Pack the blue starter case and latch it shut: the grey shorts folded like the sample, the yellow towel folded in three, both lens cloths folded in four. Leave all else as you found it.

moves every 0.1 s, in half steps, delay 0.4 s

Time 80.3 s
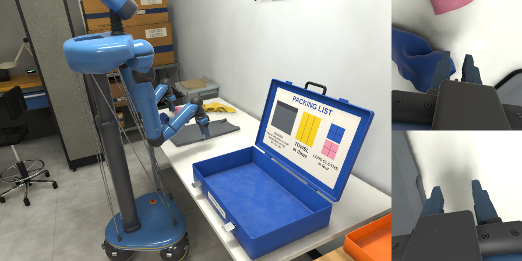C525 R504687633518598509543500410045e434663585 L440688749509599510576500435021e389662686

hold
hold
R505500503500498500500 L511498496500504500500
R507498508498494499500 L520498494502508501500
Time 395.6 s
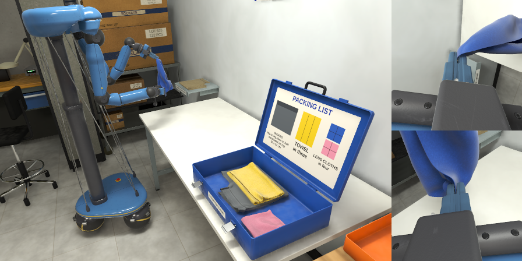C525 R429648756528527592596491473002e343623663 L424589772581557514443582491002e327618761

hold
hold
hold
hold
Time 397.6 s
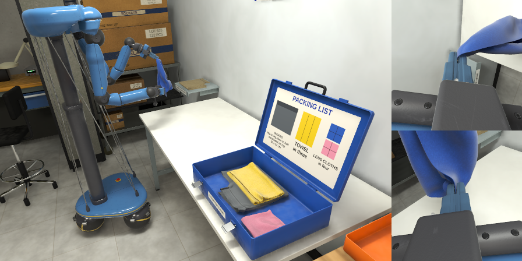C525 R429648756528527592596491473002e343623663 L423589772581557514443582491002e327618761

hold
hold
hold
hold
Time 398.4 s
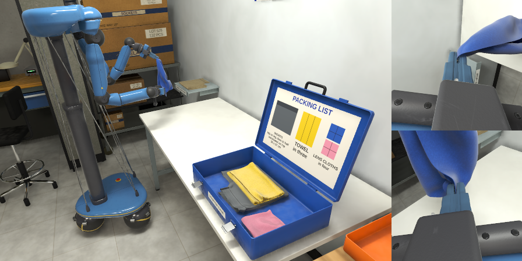C525 R429648756528527592596491473002e343623663 L423589772581557514443582491002e327618761

hold
hold
hold
hold
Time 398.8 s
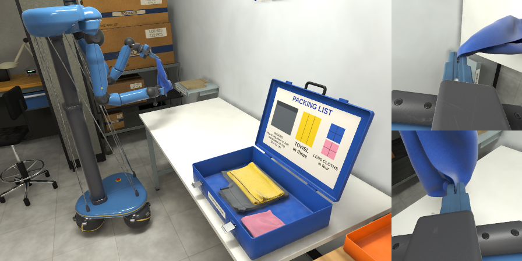C525 R429648756528527592596491473002e343623663 L423589772581557514443582491002e327618761

hold
R499498497500500500505
R498496492
R495496485
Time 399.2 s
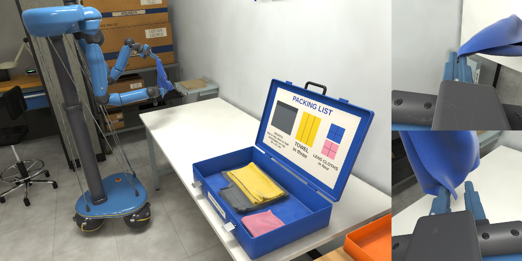C525 R429648756528527592596491473025e343623663 L424589772581557514443582491002e327618761

R492494482
R494494483
R495494485
R497496489
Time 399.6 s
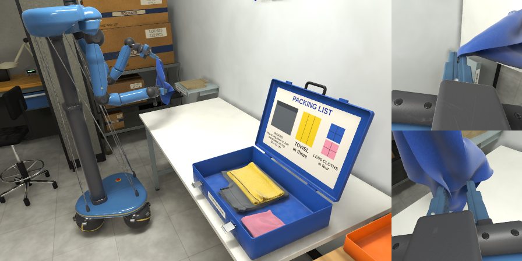C525 R429647755528527592596491473030e342623663 L424589772581557514443582491002e327618761

hold
R500500500
hold
hold
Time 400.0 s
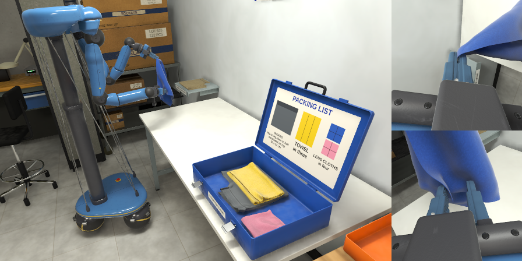C525 R427646751528527592596491473030e340623662 L423589772581557514443582491002e327618761

hold
hold
hold
hold
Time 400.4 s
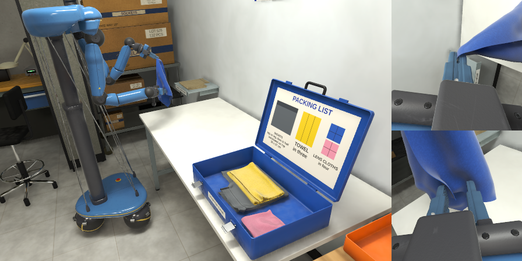C525 R427646751528527592596491473030e339623662 L424589772581557514443582491002e327618761

hold
hold
hold
hold
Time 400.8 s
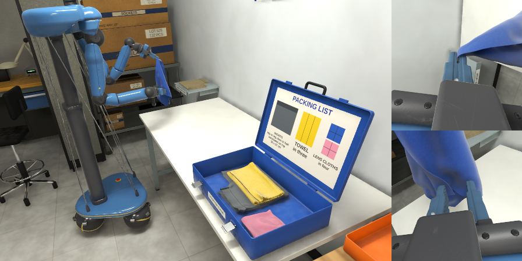C525 R427646751528527592596491473030e339623662 L423589772581557514443582491002e327618761

hold
hold
hold
hold
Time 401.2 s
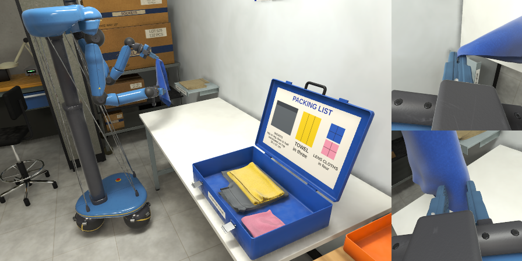C525 R427646751528527592596491473030e339623662 L424589772581557514443582491002e327618761

hold
hold
hold
hold
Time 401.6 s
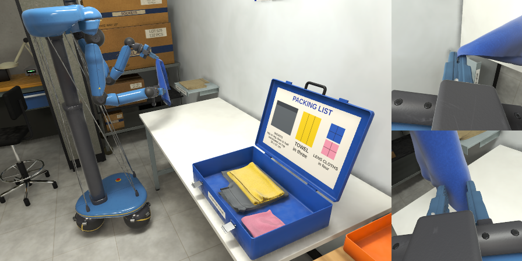C525 R427646751528527592596491473030e339623662 L423589772581557514443582491002e327618761

hold
hold
hold
hold
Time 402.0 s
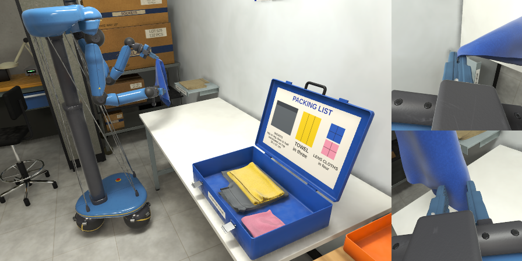C525 R427646751528527592596491473030e339623662 L423589772581557514443582491002e327618761

hold
hold
hold
hold
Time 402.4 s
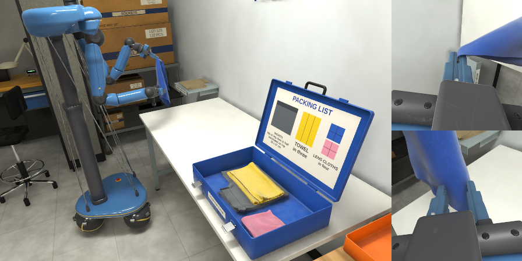C525 R427646751528527592596491473030e339623662 L423589772581557514443582491002e327618761

hold
hold
hold
hold
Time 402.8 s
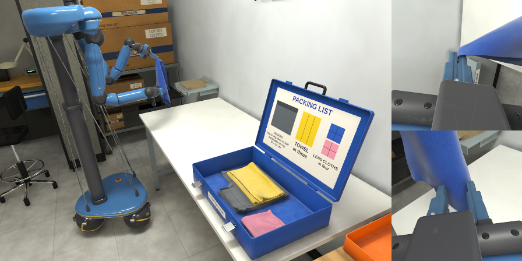C525 R427646751528527592596491473030e339623662 L423589772581557514443582491002e327618761

hold
hold
hold
hold
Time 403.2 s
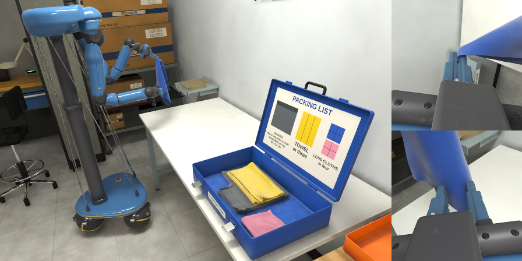C525 R427646751528527592596491473030e339623662 L423589772581557514443582491002e327618761

hold
hold
hold
hold
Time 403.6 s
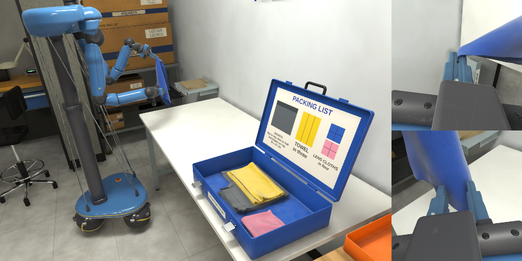C525 R427646751528527592596491473030e339623662 L423589772581557514443582491002e327618761

hold
hold
hold
hold
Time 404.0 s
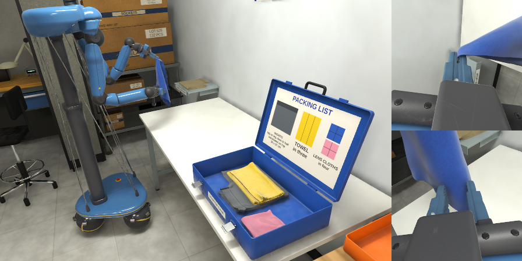C525 R427646751528527592596491473030e339623662 L423589772581557514443582491002e327618761

hold
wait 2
R500500500499502502500 L502500501500498500500
R500500500497504501500 L505500503500496500500
R499500497496508502500 L510498506500492500500
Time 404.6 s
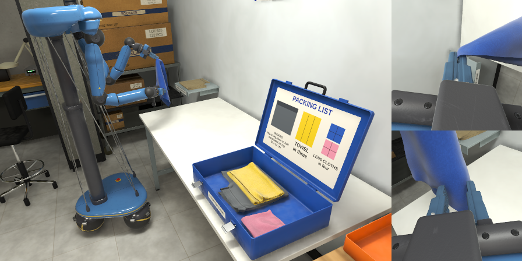C525 R427646751528527592596491473030e339623662 L423589772581557514443582491002e327618761

R499500497494514506500 L514498508501488498500
R498502499492518507500 L518500508500486500500
R499502497492520507500 L522500510500484500500
R499500497492520507500 L522500510500482500500
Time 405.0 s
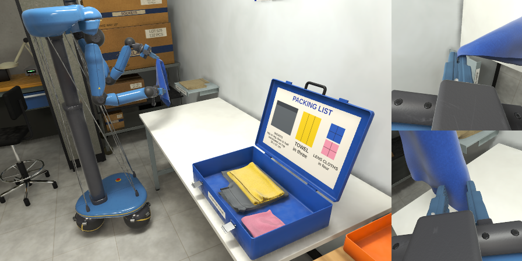C525 R427646750531529591595492470030e338623661 L425589773580557516444582489002e328618761

R498502499492520507500 L520500509500482500500
R497502501492522507500 L520500509500484500500
R497500501492522507500 L519498511500484500500
R499500502492520507500 L518498508500482500500
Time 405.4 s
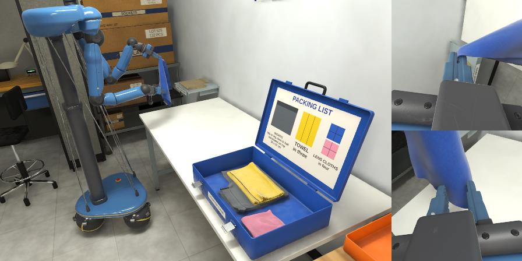C525 R427647750540536584591494459030e336622659 L429589775578557525445582483002e331616760

R499502502492520507500 L518500508500482500500
R499502502491520508500 L518500508501484498500
R500502500492520507500 L517500507500484500500
R500502500495522504500 L515498506500482500500
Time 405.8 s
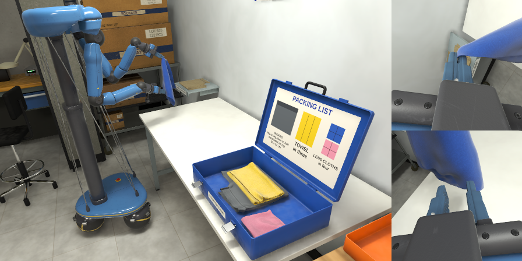C525 R427647750552544573582496444030e336622655 L434589777574558536448582475002e336614758

R501502503496522502500 L515498506500482500500
R500498504499520497500 L515498506500482500500
R500498507505520491497 L513500505500482500500
R499498509507520488497 L514500504501482498500
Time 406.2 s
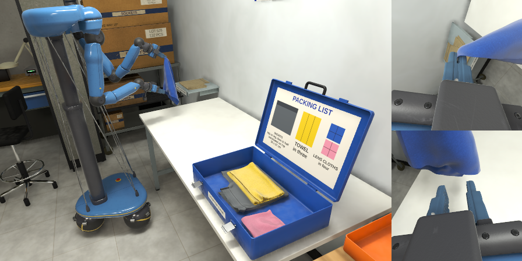C525 R427648751561551561573496431030e339622654 L438589779568557545452582469002e341611756

R499496509507518488500 L515498502500480500500
R498496511509518489500 L513498501500480500500
R497498512509520489500 L513500501500482500500
R496496514506520490500 L514500499500482500500
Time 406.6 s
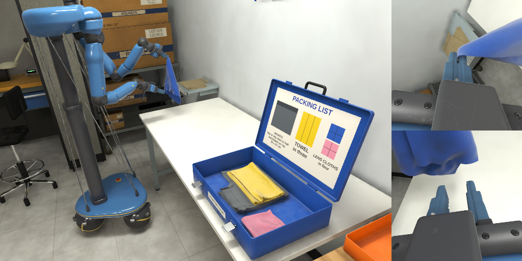C525 R427647752572546552561494421030e342623654 L441589780562557554457582463002e345608754

R496496514506520490500 L513498498500480500500
R495496516507520488500 L513498498500480500500
R495498516507518488500 L514498496500482500500
R496498519507518488500 L513500494500482500500
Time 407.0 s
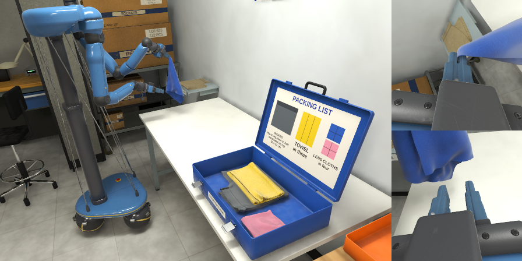C525 R426647754581538544550494414027e344623655 L444589781554557562462582457002e349605753

R494498518509520489497 L513500494498482499500
R493498519508520491500 L512498495498482499500
R493498519506518490500 L510498494500482500500
R494498518506516490500 L511500493500484500500
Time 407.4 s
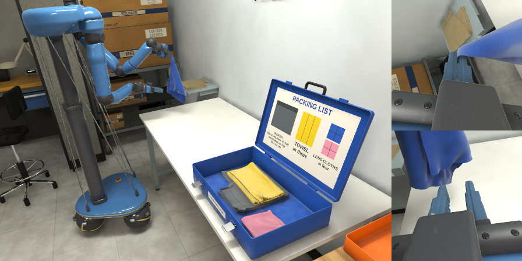C525 R425646758590528533536495407027e348624661 L447589780544557569469582452002e355600750

R494498515505514491500 L508500493500486500500
R496498511503512495500 L506500494500490500500
R498498508502506497500 L502498497500494500500
R498500503501502498500
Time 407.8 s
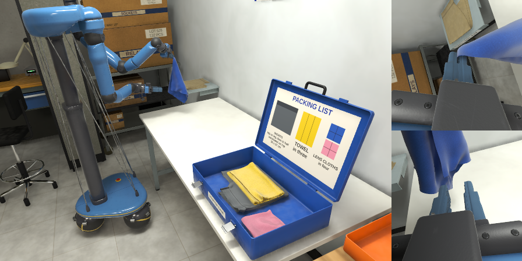C525 R424646762596518521522498402024e351624671 L450589779534557575476582448002e360595748

hold
hold
hold
hold
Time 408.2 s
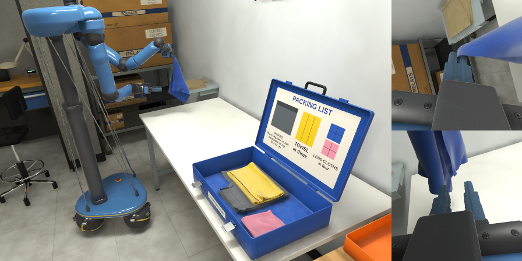C525 R423646764598514515515500401024e352623678 L451589778529557577479582447002e364591746

hold
L500500500501498498500
hold
L501498498500500500500
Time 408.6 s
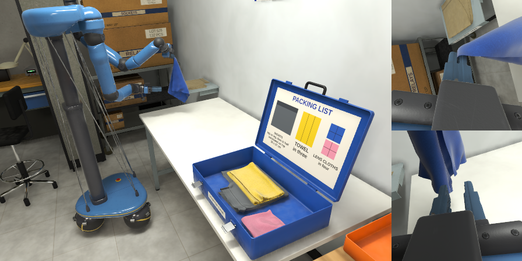C525 R423646764598514515515500401024e352623678 L451589778529557577479582447002e364591746

hold
hold
hold
hold
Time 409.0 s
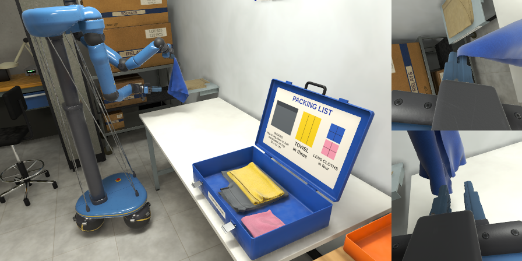C525 R423646764598514515515500401024e352623678 L451589778529557577480582447002e364591746

hold
hold
hold
hold
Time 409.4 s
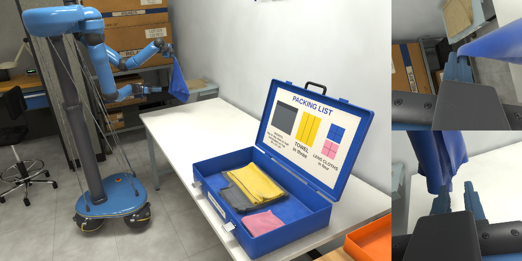C525 R423646764598514515515500401024e352623678 L451589778529557577480582447002e364591746

hold
hold
hold
hold
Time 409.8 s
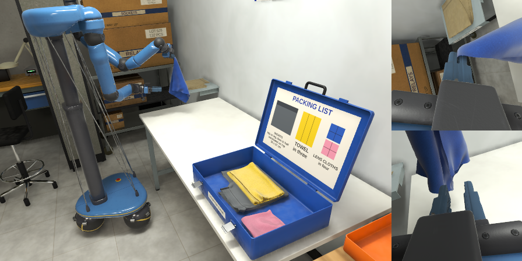C525 R423646764598514515515500401024e352623678 L451589778529557577480582447002e364591746

hold
hold
hold
hold
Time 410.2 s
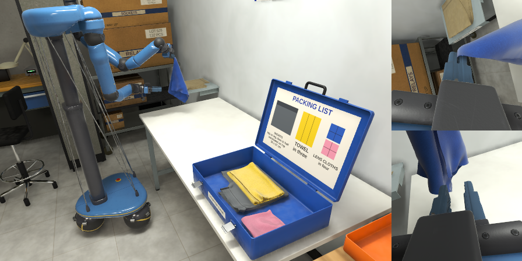C525 R423646764598514515515500401024e352623678 L451589778529557577480582447002e364591746

hold
hold
hold
hold
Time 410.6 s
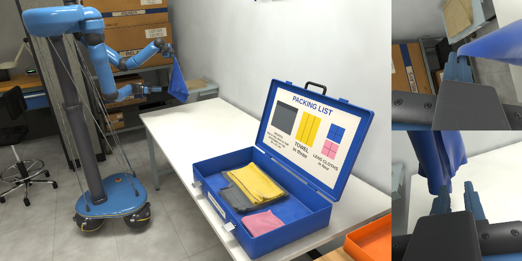C525 R423646764598514515515500401024e352623678 L451589778529557577480582447002e364591746

hold
hold
hold
hold
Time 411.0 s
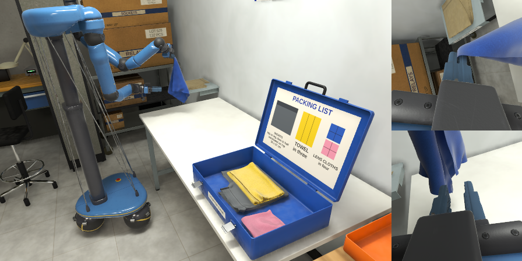C525 R423646764598514515515500401024e352623678 L451589778529557577480582447002e364591746

hold
hold
hold
hold
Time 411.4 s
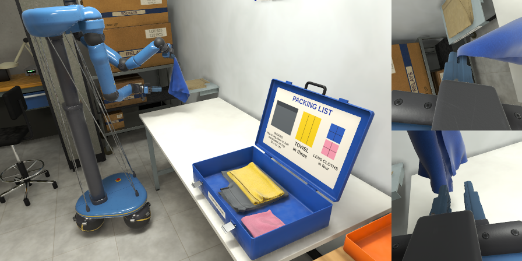C525 R423646764598514515515500401024e352623678 L451589778529557577480582447002e364591746

hold
hold
hold
hold
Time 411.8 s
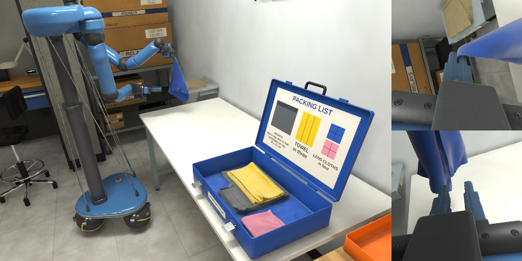C525 R423646764598514515515500401024e352623678 L451589778529557577480582447002e364591746

hold
hold
hold
hold
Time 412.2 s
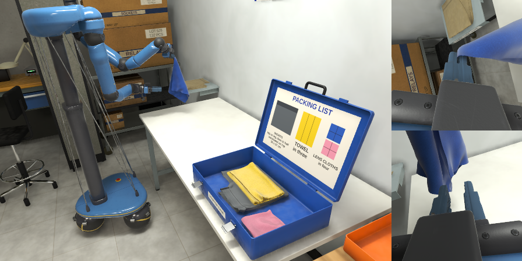C525 R423646764598514515515500401024e352623678 L451589778529557577480582447002e364591746

hold
R503500499500502500500
R506500501
R513500505499504497500
R518502508500506496497
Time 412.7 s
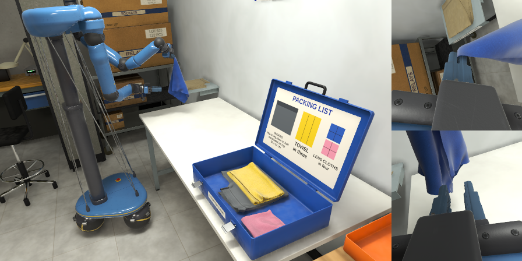C525 R423646764598514515515500401024e352623678 L451589778529557577480582447002e364591746

R522504510500506496500
R523504511499508497500
R525502512500508496500
R525504512500508496500
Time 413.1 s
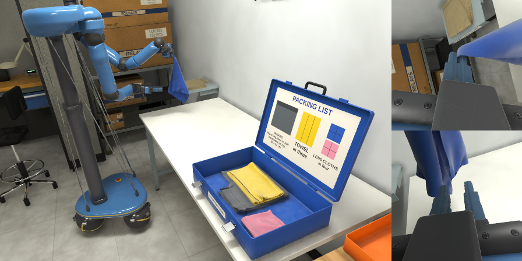C525 R426646765599512512512500401024e353623682 L451589778529557577480582447002e364591746

R522504510501508498500 L498500499
R518502508501506498500
R513502505499504497497
R508502502499502497497
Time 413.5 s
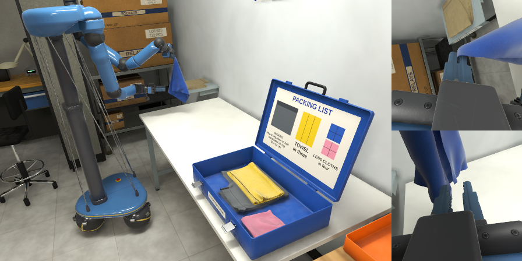C525 R431647768599509506506500400021e355621690 L451589778529557577480582447002e364591746

R503500502500500500497
hold
hold
hold
